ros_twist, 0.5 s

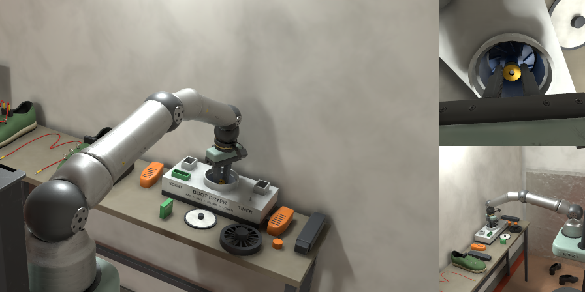R 753 -37 74, 0 0 -100, -91 42 0, 26. Base. Camera -631 -595 975, 82 34 -46, 43 -90 10

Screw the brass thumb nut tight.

twist: {linear: {x: 0.000, y: 0.000, z: 0.000}, angular: {x: 0.00, y: 0.00, z: -0.13}}
gripper: {position: 0.039}
cmd_vel: {linear: {x: 0.000, y: 0.000}, angular: {z: 0.000}}
